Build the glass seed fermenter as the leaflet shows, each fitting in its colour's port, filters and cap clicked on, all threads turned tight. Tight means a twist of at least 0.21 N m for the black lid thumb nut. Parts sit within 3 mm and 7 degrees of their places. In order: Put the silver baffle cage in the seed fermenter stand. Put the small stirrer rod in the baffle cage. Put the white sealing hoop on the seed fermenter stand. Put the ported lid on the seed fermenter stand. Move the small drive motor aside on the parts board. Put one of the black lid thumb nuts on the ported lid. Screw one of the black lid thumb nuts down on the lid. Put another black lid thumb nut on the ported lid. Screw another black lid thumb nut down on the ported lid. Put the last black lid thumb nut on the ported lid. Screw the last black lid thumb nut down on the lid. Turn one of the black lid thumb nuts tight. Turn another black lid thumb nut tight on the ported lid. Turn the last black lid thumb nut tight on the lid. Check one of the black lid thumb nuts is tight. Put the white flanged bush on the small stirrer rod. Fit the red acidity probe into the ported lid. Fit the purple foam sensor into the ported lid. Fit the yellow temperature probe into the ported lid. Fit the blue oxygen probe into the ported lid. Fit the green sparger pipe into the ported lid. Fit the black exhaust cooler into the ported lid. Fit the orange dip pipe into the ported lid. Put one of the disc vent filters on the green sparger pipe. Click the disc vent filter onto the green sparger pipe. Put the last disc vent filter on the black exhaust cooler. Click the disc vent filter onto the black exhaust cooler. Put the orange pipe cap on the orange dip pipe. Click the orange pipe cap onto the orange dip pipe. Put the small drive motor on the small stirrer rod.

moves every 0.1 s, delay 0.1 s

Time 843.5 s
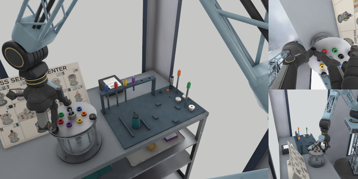C535 R424618366500600500503500600000t500488675i530620661m500508678r470616664e505472337

R502506499500554499500
R502506499500554499500
R502506499500554499500e485499481
R502505499500554499500e486500481
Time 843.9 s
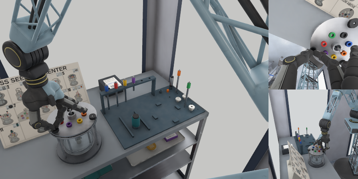C535 R424618365499600500570501571000t500488675i530620661m500508678r470616664e500470328

R502504500500555499500e486500480
R501502500500550499500e486500480
R501502500500531499500
R501502500501513499500
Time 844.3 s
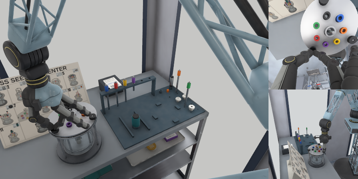C535 R424617365499600499600501509000t500488675i530620661m500508678r470616664e495469320

hold
hold
R501499501500480500500
R501495501500459500500
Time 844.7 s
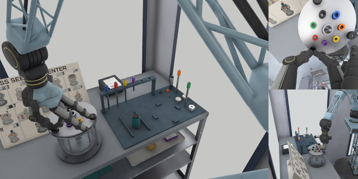C535 R424617365500600500600500506000t500488675i530620661m500508678r470616664e494469318

R500494502500448500500
R500495501500447500500
R500498500499447500500e515503523
R500500500499448500500
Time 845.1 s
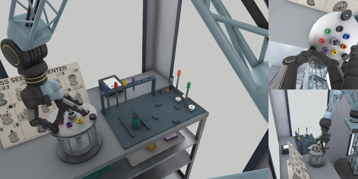C535 R424616365500600501571500571000t500487676i530620661m500508678r470616664e499469325

R500500501500448500500
R499500500500448500500
R499500499499447501500e514505524
R500500500499447501500
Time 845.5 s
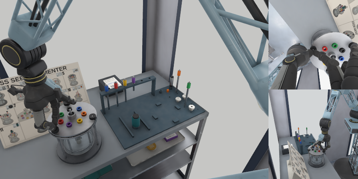C535 R424616365500600500494500600000t500487676i530620661m500508678r470616664e505471335

R501500501500448501500
R500500499500448500500
R500499499500448500500e514510523
R500500500499448500500
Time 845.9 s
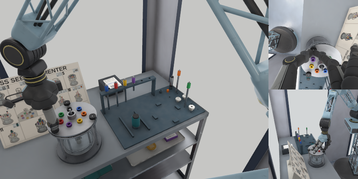C535 R424616365500600500428500570000t500487676i530620661m500508678r470616664e510474344

R501500500499448500500
R500500499500449500500
R500500499500449501500
R500500500500450501500
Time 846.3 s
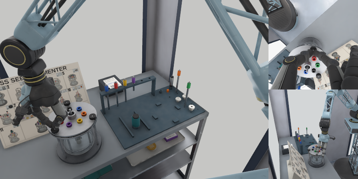C535 R424616365500600500401500513000t500487676i530620661m500508678r470616664e514477351

R500500500500450500500e513515523
R500500499500450500500
R500500500500451500500
R501500500500451500500
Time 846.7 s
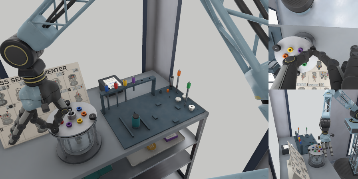C535 R424616365500600500422500438000t500487676i530620661m500508678r470616664e520484361

R501500499500452500500
R501500500500452500500
R501500500500452500500e511519520
R500500500500451500500
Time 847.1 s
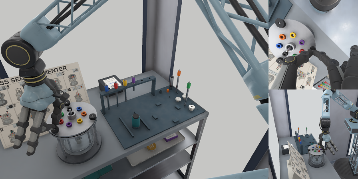C535 R424616365500600500471501404000t500487676i530620661m500508678r470616664e523488367

R500501500500451500500
R500502500499452501500
R501504500500453501500e508522517
R501506500500462500500
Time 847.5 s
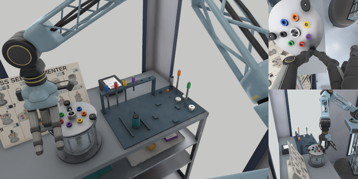C535 R424616365500600500546500411000t500487676i530620661m500508678r470616664e528498376

R500507500500494500500
R499506499500527500500
R500505499500545500500
R501505499500548499500e491485486
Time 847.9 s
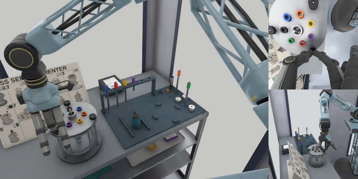C535 R424618365500600500537500407000t500488675i530620661m500508678r470616664e527499376

R501505500499548499500e491487487
R501505500499549499500e490486486
R501505500499550500500e489485484
R501505500500550499500e489485483
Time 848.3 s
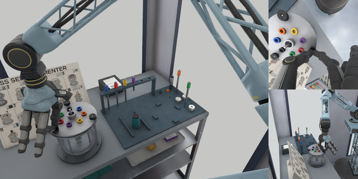C535 R423618365500600500471500404000t500488675i530620661m500508678r470616664e524492370

R501505500500550499500e489486483
R501505500499550499500
R502505499499550500500
R502505499500551500500
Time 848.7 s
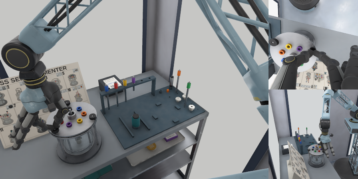C535 R423618365500600500412500452000t500488675i530620661m500508678r470616664e518484360

R502505499500552500500
R502505499500552499500e487489482
R502505500499552499500
R502505500499552500500
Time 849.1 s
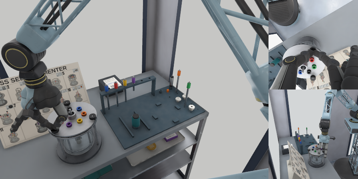C535 R423618365500600500401500513000t500488675i530620661m500508678r470616664e515479354

R502505500500553500500
R502505499500554499500
R502505500500554499500
R502505500500554499500e486494480
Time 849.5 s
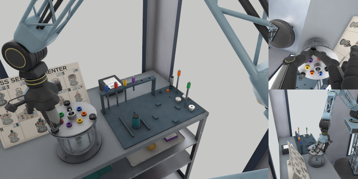C535 R423618366500600500435500576000t500489675i530620661m500508678r470616664e510475345

R502505499500554499500e486495481
R502505499500554499500e486495480
R502505499500554499500
R502505499500554499500
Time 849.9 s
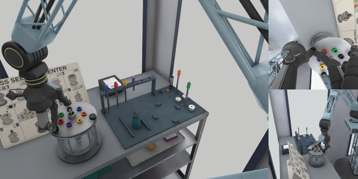C535 R424618366500600500504500600000t500489675i530620661m500508678r470616664e505472337

R502505499500554499500
R502505499500554499500
R502505499500554499500
R502504499501554499500e486499480
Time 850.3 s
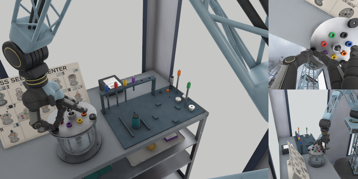C535 R424618365500600499577501564000t500488675i530620661m500508678r470616664e498470326

R502503499501554499500
R502502500500550499500
R501502500500532500500
hold
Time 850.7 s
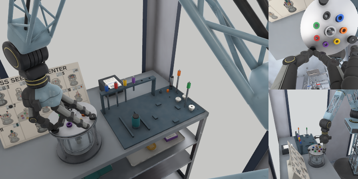C535 R424618365500600500600500509000t500488675i530620661m500508678r470616664e495469320

hold
hold
hold
hold
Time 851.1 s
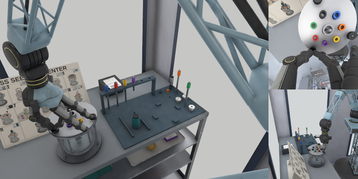C535 R424618365499600500600501505000t500488675i530620661m500508678r470616664e494469319

hold
hold
hold
R500486501t500499500m500499499r500505496
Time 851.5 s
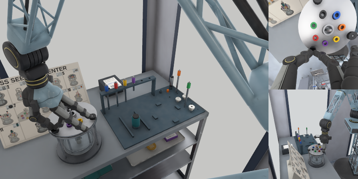C535 R424618365499600500600501505000t500488675i530620661m500508678r470616664e494469319

R500472504500499499500t500493501i500502498m500507501
R500470520500489499500t500485500i500504497m500517500r500505496
R501481539500477499500t500483500i500504496m500520500r500505496
R500494554500468499500t500486500i500503497r500505496
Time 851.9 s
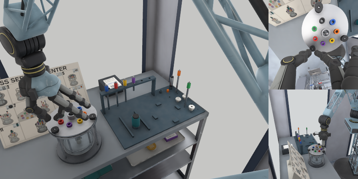C535 R424608372501600500598499520020t500477676i530623658m500520678r470621660e498468321

R500500558500465499500
R500502557501464499500
R500505556501465499500
R500512546501472500500
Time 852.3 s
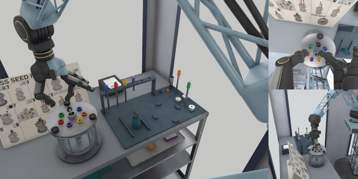C535 R424608396502600502576497565036t500469676i530624657m500529678r470625657e499476336

R501518533501480500500
R501519516501490500500
R500517505
R499512499e500505505
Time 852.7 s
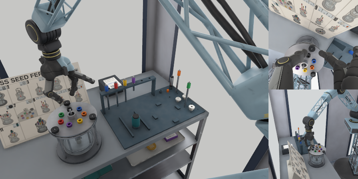C535 R424615405503600502563496578036t500469676i530624657m500529678r470625657e498482343

R500508499500500501500e501503504
R501505500e500501502
Re499501501
R500501499
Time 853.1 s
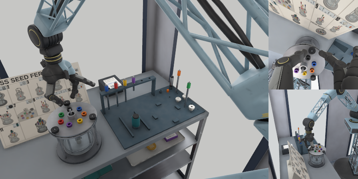C535 R424618405502600502563497578037t500469676i530624657m500529678r470625657e498484345

hold
hold
hold
R500502499500493500500
R499503499500486500500
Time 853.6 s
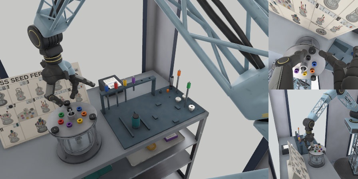C535 R424618404502600503560497580037t500469676i530624657m500529678r470625657e498484345

R499504499500484500500
R499504499500486500500
R499504499500489500500
R499503499500493500500
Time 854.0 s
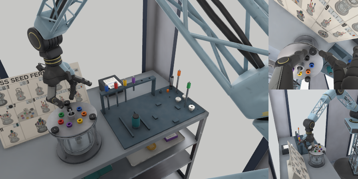C535 R423620404502600503544497590037t500469676i530624657m500529678r470625657e499485347

R500503500
R500502500
hold
R500500500
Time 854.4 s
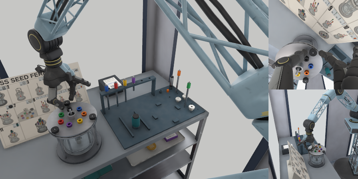C535 R423621404502600503541497591037t500469676i530624657m500529678r470625657e499485348

hold
hold
R500501500
hold
R500502500
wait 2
R501501500t500503500m500496500
R501500500t500507500m500493500
Rt500510500m500490500
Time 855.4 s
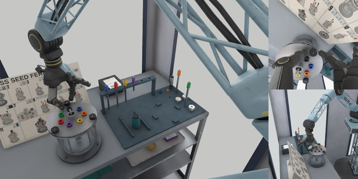C535 R423621404501600503541497591034t500470676i530624657m500527678r470625657e499486348

R500500500t500504499i500500501m500494498r500499501
R500501500501506500500t500514495i500496504m500478491r500496504
R500502500500512500500t500526488i500493506m500460479r500493506
R500501500500516500500t500534482i500493506m500451469r500492506
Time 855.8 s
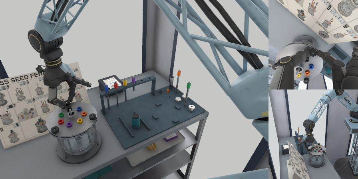C535 R423622404502600503548497588020t500477675i530622660m500521677r470622660e498485347

R500501500500515500500t500532484i500492506r500490508
R500500500501510500500t500532484i500492506m500451470r500493505
Ri500492506r500496503
Ri500492505
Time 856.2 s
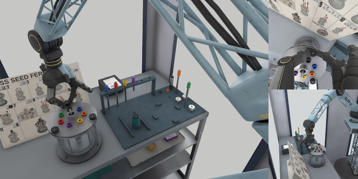C535 R423622404502600503560497580019t500478674i530613667m500520677r470608670e496485345

Ri500492505
Ri500492505r500500499
Ri500492505r500499500
R500500500500501500500i500492504
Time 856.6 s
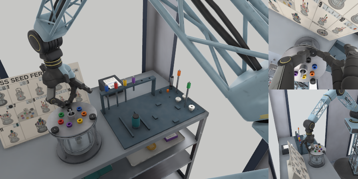C535 R423622404502600503560496580019t500478674i530603672m500520677r470607670e496485345

R500500500500508500500i500495502r500494503
R500500500500515500500i500497501r500493504
R500500500500520500500i500496501r500493504
R500500500500520500500r500494503
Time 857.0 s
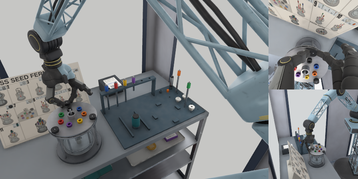C535 R423622404502600503570497571019t500478674i530598675m500520677r470602673e495485344

R500500500500514500500e497501499
hold
Rr500497501
hold
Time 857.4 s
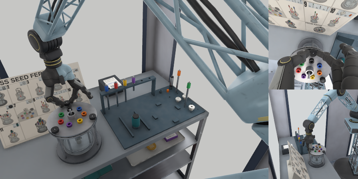C535 R423622404502600502581497559019t500478674i530594676m500520677r470598675e494485344

hold
R500500500500508500500
R500500500500517500500
R500500500500521499500
R500500500500520499500
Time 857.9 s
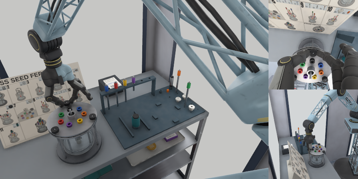C535 R423622404503600501589497546019t500478674i530594676m500520677r470595676e492486342

R500500500500513500500
hold
hold
R500500500500506500500
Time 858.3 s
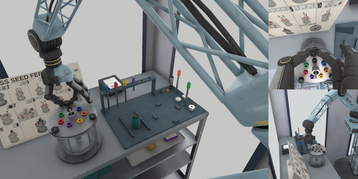C535 R423622404503600501595497532019t500478674i530594676m500520677r470595676e491486341

R500500500500512500500
R500500500500511500500
hold
hold
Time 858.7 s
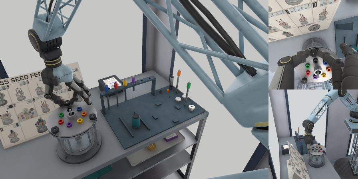C535 R423622404503600500598497521019t500478674i530594676m500520677r470595676e490486340

Rt500525489m500461479r500499500
Rt500509497m500486495r500499500
Rt500499500m500500501r500501500
Rm500501500r500501500
Rt500499500
Rm500500499
Rt500497500i500502499m500502500r500502499
Rt500493500i500511495m500505500r500511494
Rt500491501i500516491m500507500r500517491
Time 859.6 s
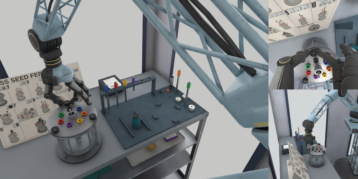C535 R423622404503600500598497521025t500476675i530594676m500523677r470596676e490486340

Rt500491501i500521488m500505500r500519488
R501500500500498500500t500492502i500519487r500516489
R500499500500489500500t500493502i500514490m500500501r500512490
R500498500500478500500t500497501i500508493r500509493
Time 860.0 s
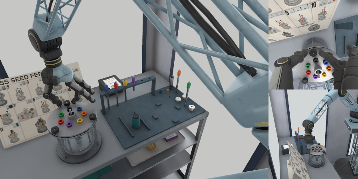C535 R423622404503600500598497522038t500468675i530615664m500529678r470615665e491486340

R500497500501467500500t500502500i500505496r500506495
R501498499500461500500t500505500
R502498498500459500500t500506500
R500498500500462500500t500503500e515499513
